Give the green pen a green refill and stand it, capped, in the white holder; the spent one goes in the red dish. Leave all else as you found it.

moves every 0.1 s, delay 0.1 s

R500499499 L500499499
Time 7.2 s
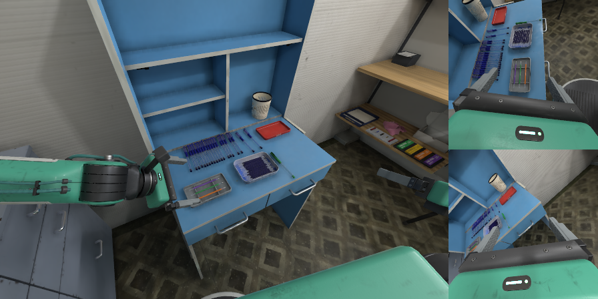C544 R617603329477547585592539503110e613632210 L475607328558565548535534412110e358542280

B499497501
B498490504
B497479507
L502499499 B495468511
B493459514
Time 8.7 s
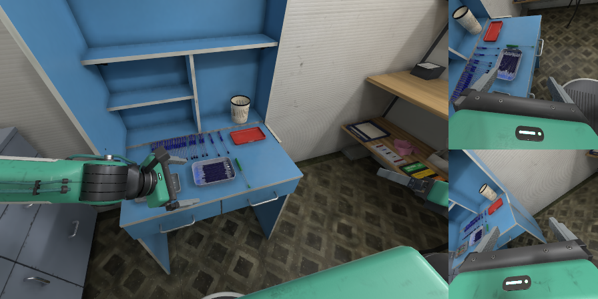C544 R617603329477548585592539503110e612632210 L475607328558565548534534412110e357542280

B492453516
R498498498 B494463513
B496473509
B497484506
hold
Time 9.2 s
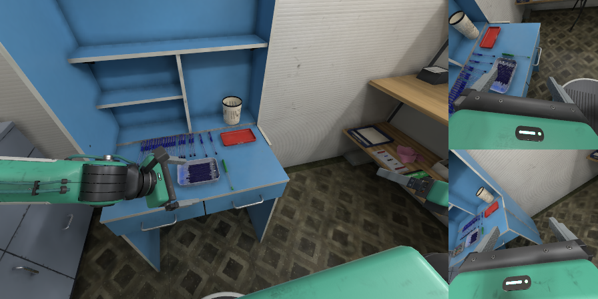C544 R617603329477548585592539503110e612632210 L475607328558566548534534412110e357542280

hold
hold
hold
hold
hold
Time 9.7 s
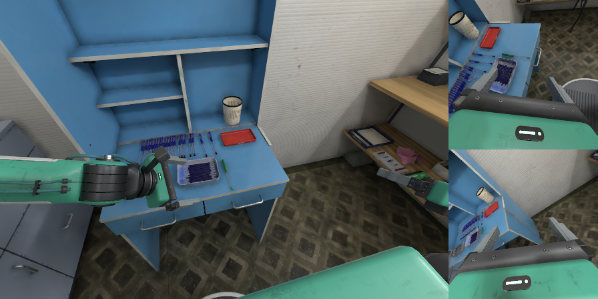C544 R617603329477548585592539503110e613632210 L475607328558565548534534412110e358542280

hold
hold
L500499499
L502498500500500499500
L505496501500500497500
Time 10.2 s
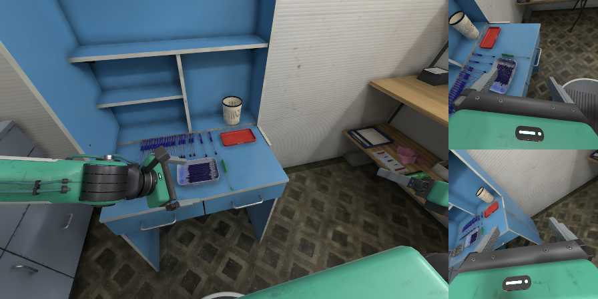C544 R617603329477548585592539503110e613632210 L476607328559565548535533412110e358542280

L508494502501500495500e502500503
L511491502501500493500e503499504
L514489502501500492500e503500505
L517487502500501490500e505502506
L520485502500502488500e506503507
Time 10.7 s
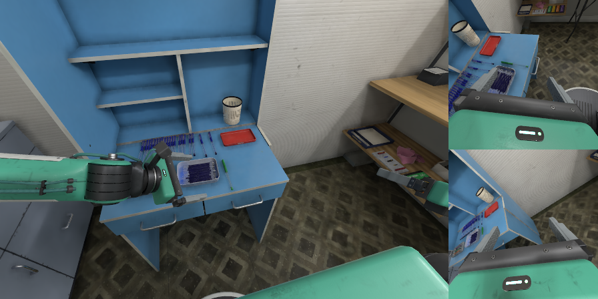C544 R617603329477548585592539503110e613632210 L482602329567557548538529412110e360543283

L523483501499502487500e505503508
L525481498498503486500e507504509
L527480495497505485500e509504510
L528480492496507484500e508504510
L529480489495509485500e509505511
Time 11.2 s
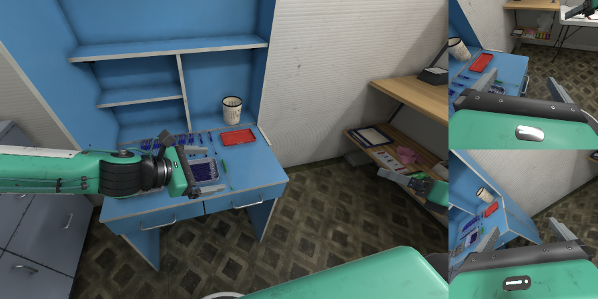C544 R617603329477548585592539503110e613632210 L495593328582540540537515408110e364544287

L530481485493511486500e510506512
L529483482491512487500e512506513
L528485477490513488500e512507513
L525488474489515491500
L523493471487516494500
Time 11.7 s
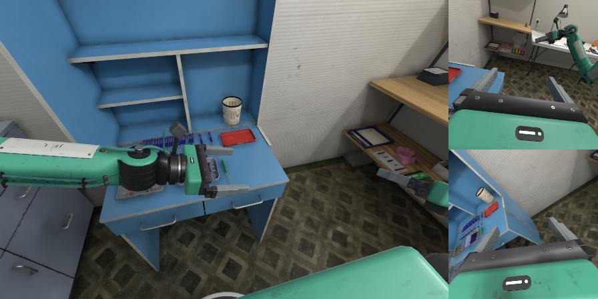C544 R617603328477548585592539503110e613632210 L510585318595526514517492402110e370546294

L520496470486517497500e513509513
L517501469486517502500e513510513
L513508469486517506500e517509514
L509513471486515510500e516509513
L505518475487514514500e517509513
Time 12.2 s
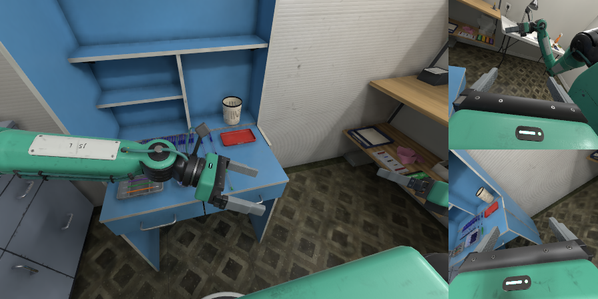C544 R617603328477548585592539503110e613632210 L518588303593531479490467406110e378550301

L502523479488511518500e518510513
L499526485490508522500e518509513
L496530490491504525500e518509512
Re500500501 L493531498494500526500e519509512
L492531505496496527500e519509511
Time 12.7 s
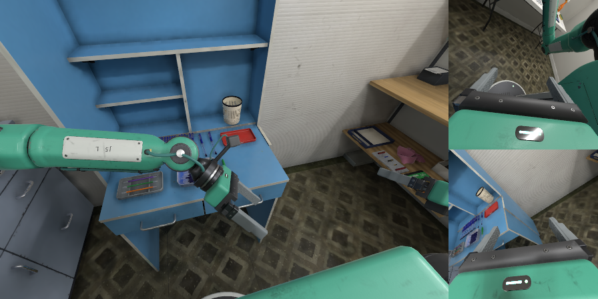C544 R617602328477548585592539503110e613632210 L517601297571559461496448415110e387555307

L491529513499492528500e520507511
L490529518501487528500e520510511
L490525524503483527500e520508510
Re501501501 L490521529506480525500e520508509
L491517533508478523500e519509508
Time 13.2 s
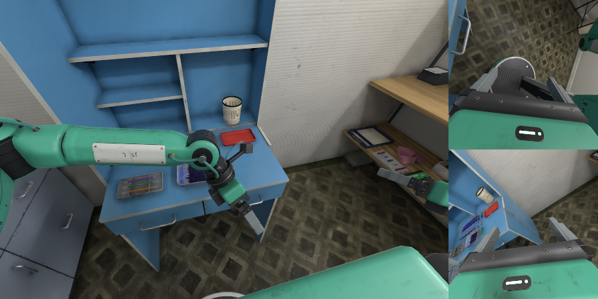C544 R617603328477548585592539503110e613632210 L513615306545585475536456418110e395559311

L491511535510475520500e518509507
L492507536511473517500e519506507
Re501500500 L492503536512472514500e518507506
L493499536513472511500e516508505
L493495535514472509500e517506505
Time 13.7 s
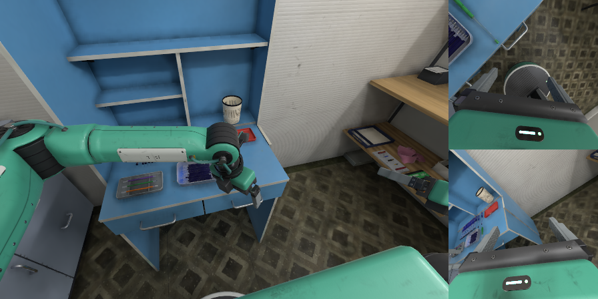C544 R617602328477548585592539503110e613633210 L509620326520598508580488441110e405563315

L492493532514472506500e516507504
L493490529515473504500e514508503
L494488526514475502500e515505503
L495488523514477501500e514505503
L495487520513479500500e511506502
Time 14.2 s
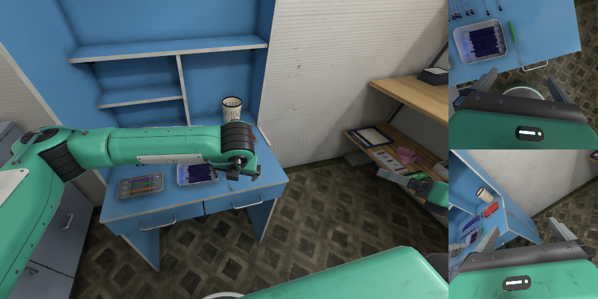C544 R617603328477548585592539503110e613632210 L506615343500592539599505488110e414568317

L495487517512481499500e511503502
L495489514510483498500e510502502
L495490511509486498500e507505501
L496490509508488499500
L497492506506491499500
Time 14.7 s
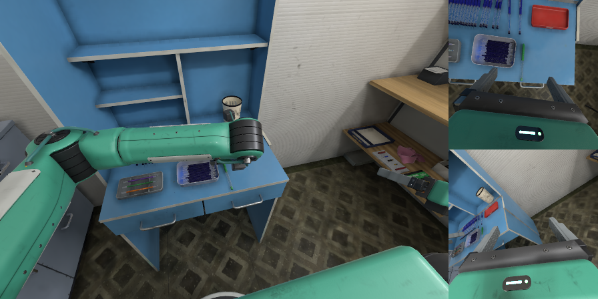C544 R617603328477548585592539503110e613633210 L504610350490585552599502516110e417569317

L498495503504494499500
L498497502503497499500
L499498500
hold
hold
hold
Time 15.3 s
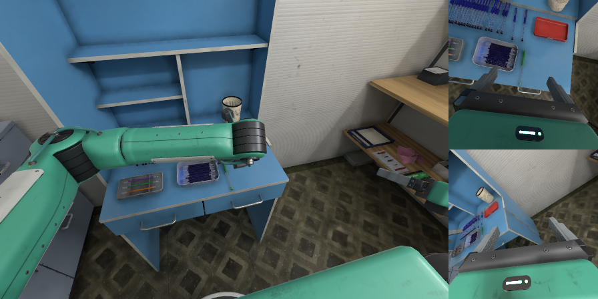C544 R617603328477548585592539503110e612632210 L503609352486582556597500524110e418569318

hold
L499498498
hold
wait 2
R491498504501497500460 L499499499500500500460
R482497510502493501460 L499499499500500500460e501493501
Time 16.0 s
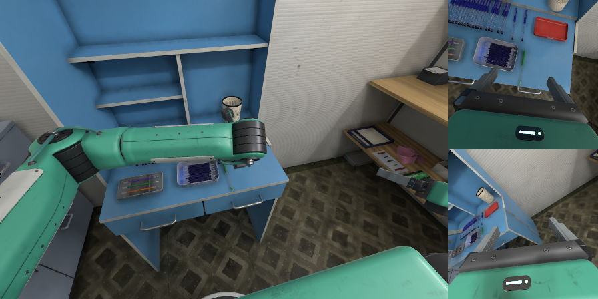C544 R616603329476547585592539504106e613633210 L503608352486582556597500524097e418569318

R471496517503489502460 L499499499500500500460e500489501
R462494522504486503460 L500499499500500500469e501488501
R452493525505483503460
R447492527505480503479
R445490527506479502500
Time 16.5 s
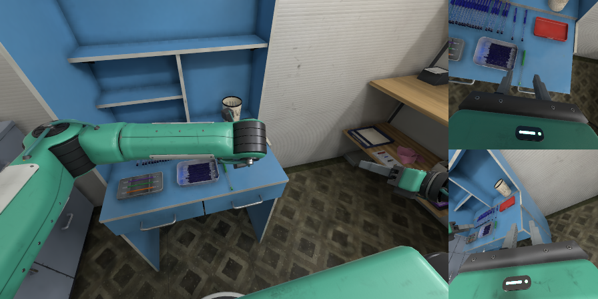C544 R595600342452540578586541531024e619634224 L504608352486582556597500524045e418565318

R443489526506478502500 L499499499
R442488523506478501500
R441485521507478500500
R442484516507478499500
R442482512507477498500
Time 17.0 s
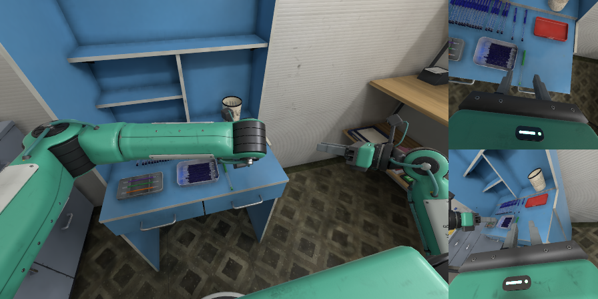C544 R565594354425532558566536566024e627631250 L503608352486582556597500524045e418565318

R442482509507477496500
R441482506508476495500e503482565
R441482503509475493500e497481567
R442482499509474491500e491478570
R448485496509475488500e485477567
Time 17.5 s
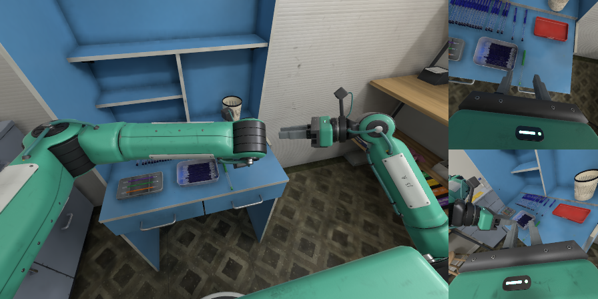C544 R535585358410535525533520592024e628621283 L503608352486582556597500524045e418565317

R453489495509475487500
R461493495509476485500
R470497495509477483500
R483500498508479480500
R495504502507482479500
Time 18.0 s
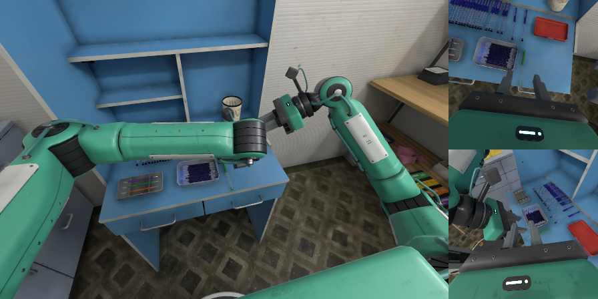C544 R517583356420559495495501600024e616609312 L504608352486582556597500524045e419565317

R511506506505486479500
R521506509504489480500
R524504510503492484500e504476511
R519503507501495489500e509477505
R511501503e508485501
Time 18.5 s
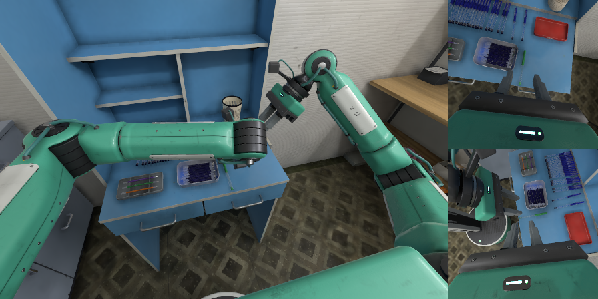C545 R525586360442580487477500597024e615598320 L504608351486582556597500524045e419565317

R503500500500500498500
R500499499
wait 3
R499499498
hold
R499498498
R499498498
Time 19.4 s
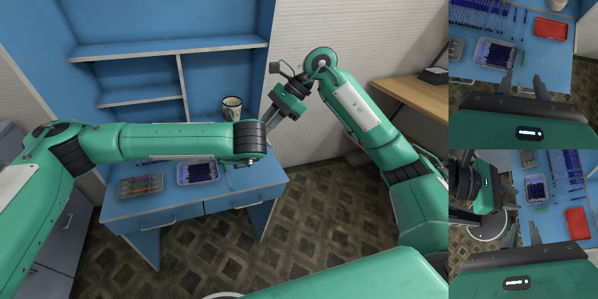C545 R527587361444582486476500597024e617594320 L504608351486582556597500524045e418565317

hold
hold
R499501499 L499501499
R499507499e499508500 L499507499e501508500
R499515499e500516500 L499515499e501515500
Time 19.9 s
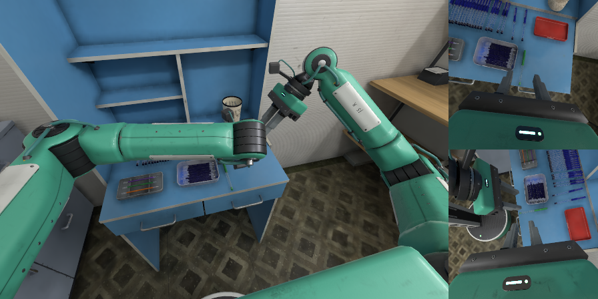C544 R527587361444582486476500597024e617594320 L504609352486582556597500524045e418565317

R499522499e500522500 L500522499e501522500
R499525499e501524499 L500525499e501525500
R499524498e500525499 L499525498e501525500
R500519498501500500500e499522500 L499520499e500522500
R499518499e499521501 L499518499e501521500
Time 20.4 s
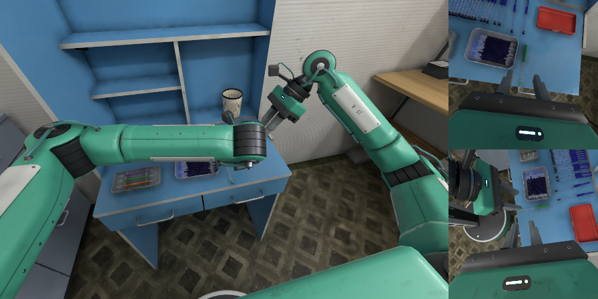C545 R527588361444582486476500597024e617594320 L504610351486582556597500524045e419565317

R499521499e499522501 L499520499e501522500
R499521499e499523501 L499521499e501523500
R500516499e498521502 L499517499e501521500
R500508499e497514503 L499509499e501514500
hold
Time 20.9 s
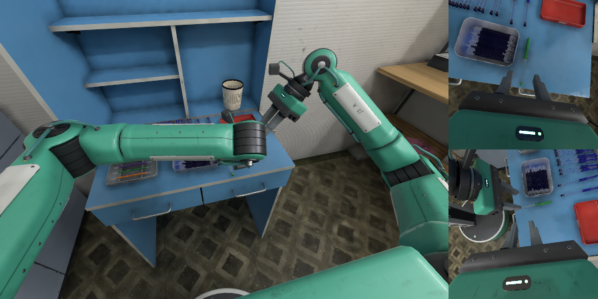C545 R527586361444582487476500597024e617594320 L504609351486582556597500524045e418565317

hold
hold
hold
R499500499 L500501500500500500479
L499505504
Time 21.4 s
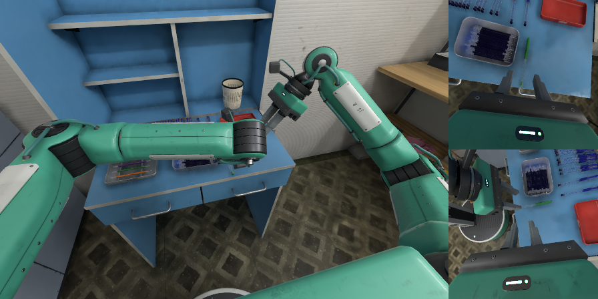C545 R527586361444582487476500597024e617594321 L504609352486582556597500524037e419565317

L497510510
L496518518
L495522522
L496523519
L496520514
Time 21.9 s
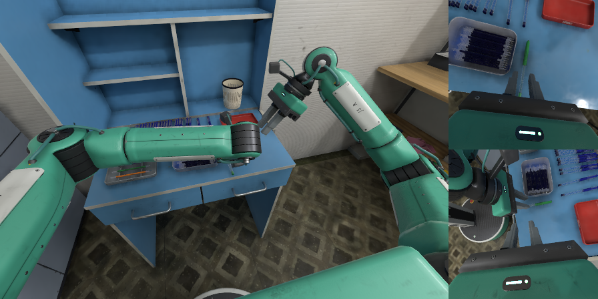C545 R527587361444582487476500597024e617594320 L502617360486582555597500524024e418568317

L498515509
L498511505
hold
L499501499
hold
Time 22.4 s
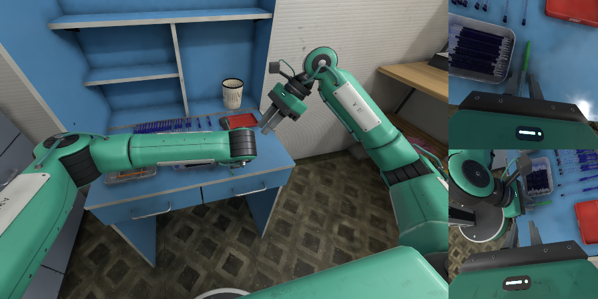C545 R527586361444582487476500597024e617594320 L502623364486582556597500524024e418572317

hold
L500500499
L500502499
L499499499
hold
hold
L500499499
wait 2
L499499499500500500476
hold
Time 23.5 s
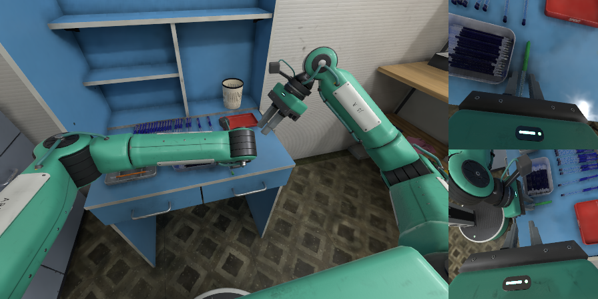C545 R527586361444582487476500597024e617594320 L502623364486582556597500524023e418572317

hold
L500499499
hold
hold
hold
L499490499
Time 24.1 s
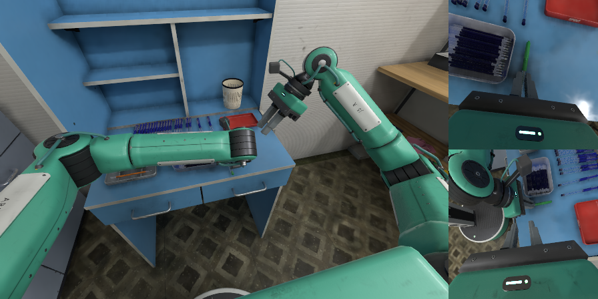C545 R527586361444582487476500597024e617594320 L502623364486582555597500524008e418572317

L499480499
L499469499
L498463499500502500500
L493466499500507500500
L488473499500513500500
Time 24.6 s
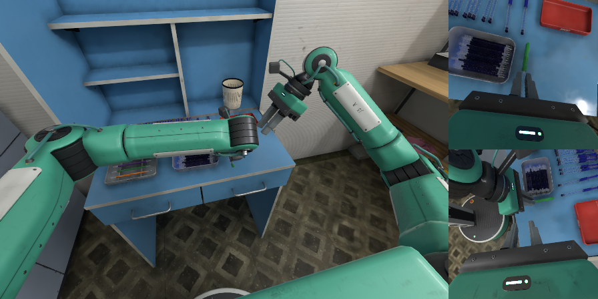C545 R527587361444582487476500597024e617594320 L501612364487582556597500523009e417566317

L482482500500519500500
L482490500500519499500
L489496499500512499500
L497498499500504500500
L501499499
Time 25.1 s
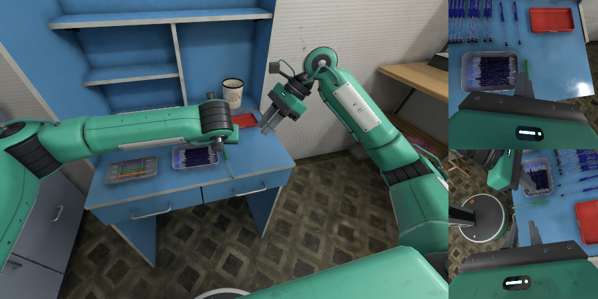C544 R527586361444582487476500597024e617594320 L495604364502582557600500496000e403562314

hold
hold
L500499498500499500540
L504500491500496500540
L510502483500492500535
